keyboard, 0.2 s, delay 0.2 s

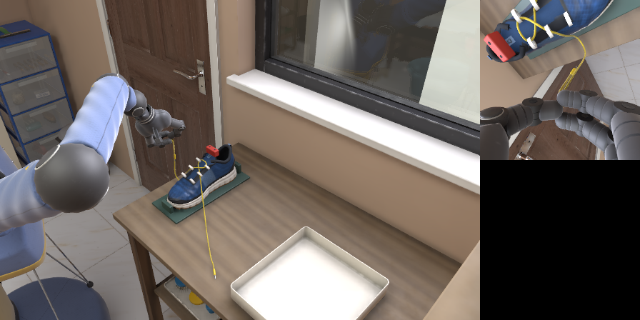R -250 762 1177, 23 80 55, -93 35 -13, 0, tips 0 -8 158, 15 6 160, -15 5 159. Base. Camera 961, -1 59 81, 100 2 0

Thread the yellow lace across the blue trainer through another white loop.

> d22 r3 s26
